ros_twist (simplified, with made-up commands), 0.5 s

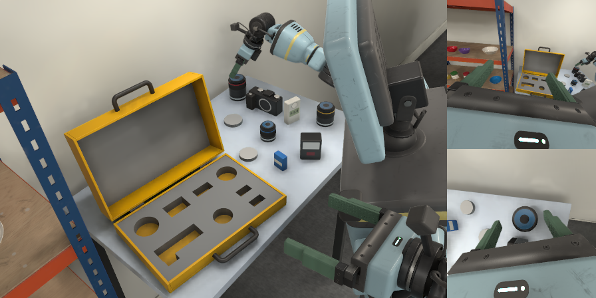R 542 -692 132, 49 -6 -87, -13 -99 0, 88. L 178 299 488, 91 -40 -9, -41 -90 -17, 110. Base. Camera 167 695 961, 24 -72 -65, -97 -25 -8

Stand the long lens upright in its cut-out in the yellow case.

right_twist: {linear: {x: 0.001, y: 0.000, z: -0.013}, angular: {x: 0.00, y: 0.00, z: 0.00}}
right_gripper: {position: 0.088}
left_twist: {linear: {x: 0.000, y: 0.000, z: 0.000}, angular: {x: 0.00, y: 0.00, z: 0.00}}
left_gripper: {position: 0.110}
cmd_vel: {linear: {x: 0.000, y: 0.000}, angular: {z: 0.000}}
